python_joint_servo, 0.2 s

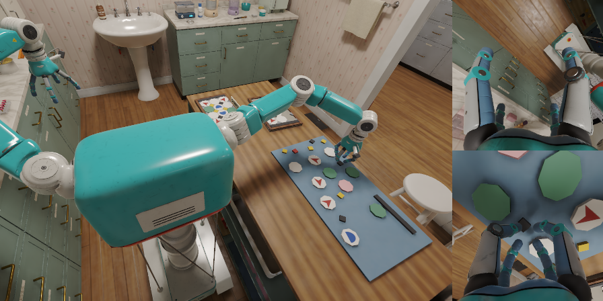R joints 73 91 132 71 73 78 33, -84 -780 49, 0 1 -100, 99 11 0, 29, tips 0 -22 123, 22 0 123, 0 21 123, -21 0 123. L joints 119 66 -92 83 -61 97 -50, 498 282 274, 0 0 -100, 0 -100 0, 126, tips 0 73 123, 73 0 123, 0 -73 123, -73 0 123. Torso joints 339. Base. Camera -433 13 768, 60 -32 -74, -41 -91 6
right.servo_j([1.280, 1.589, 2.312, 1.235, 1.275, 1.356, 0.580])
right.gripper.move(0.029)
right.move_thumb(0.000, -0.022, 0.123)
right.move_index(0.022, 0.000, 0.123)
right.move_middle(0.000, 0.021, 0.123)
right.move_ring(-0.021, 0.000, 0.123)
left.servo_j([2.079, 1.152, -1.614, 1.448, -1.072, 1.700, -0.864])
left.gripper.move(0.126)
left.move_thumb(0.000, 0.073, 0.123)
left.move_index(0.073, 0.000, 0.123)
left.move_middle(0.000, -0.073, 0.123)
left.move_ring(-0.073, 0.000, 0.123)
torso.move(0.339)
base.move(0.000, 0.000, 0.000)

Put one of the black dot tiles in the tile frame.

right.servo_j([1.255, 1.618, 2.363, 1.206, 1.249, 1.335, 0.596])
right.move_thumb(0.000, -0.021, 0.124)
right.move_ring(-0.022, 0.000, 0.123)
